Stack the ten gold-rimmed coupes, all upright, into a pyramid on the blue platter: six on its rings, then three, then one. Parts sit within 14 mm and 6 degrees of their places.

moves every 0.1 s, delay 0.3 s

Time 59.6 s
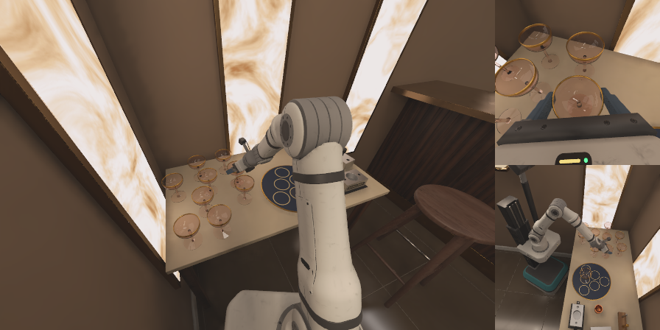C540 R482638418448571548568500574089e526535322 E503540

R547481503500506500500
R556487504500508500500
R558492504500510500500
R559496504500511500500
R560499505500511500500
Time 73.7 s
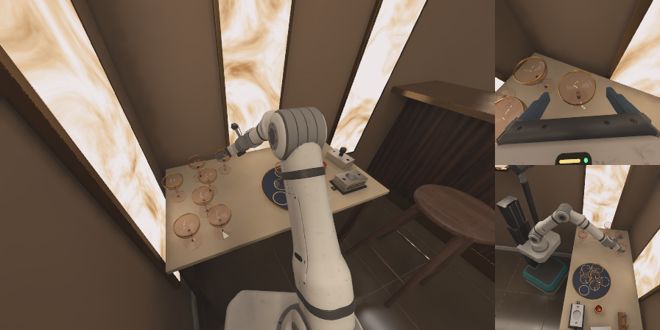C539 R470631439442566548564500577110e522544332 E503540

R491509507
R496504503500501501500
hold
hold
hold
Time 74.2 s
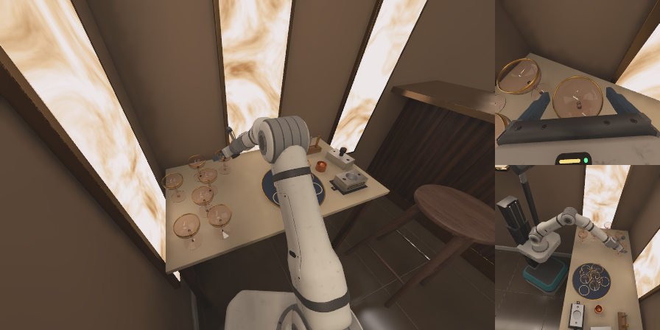C540 R463638444442566548564500577110e518551339 E503540

hold
R500500500500500500474
hold
hold
hold
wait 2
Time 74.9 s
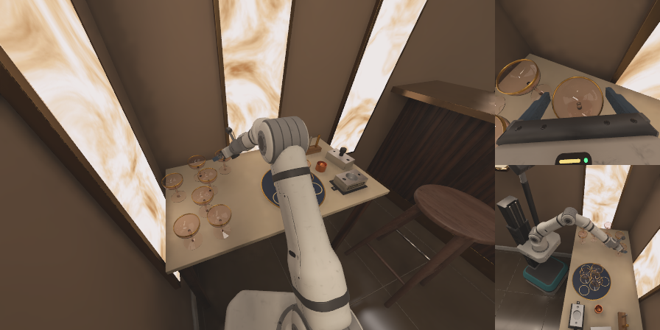C540 R463638444442566548564500576103e518552339 E503540

R500499500
R500495500
R502489500
R508481499
R518476498500501500500
R534476497500504500500
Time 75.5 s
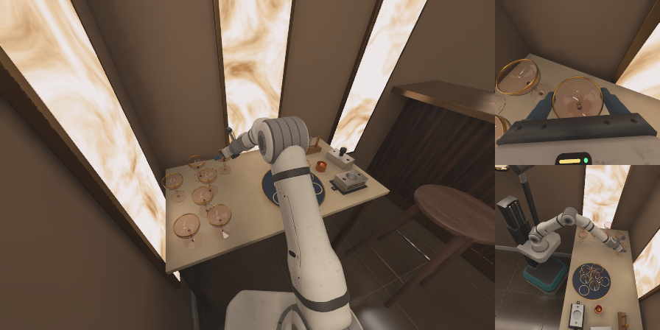C540 R463638444442566548564500577089e518552339 E503540

R548480497500506500500
R556487497500509500500
R559493497500511500500
R559497496500511499500
R560498496500511500500
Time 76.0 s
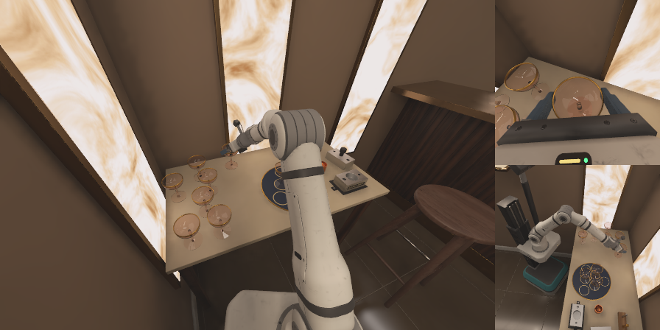C540 R476628444444566551568500573089e524544333 E503540

R560500496500511500500
R560501496500511500500
R559501496500512499500
R559502496500512500500
R558503496500510500500
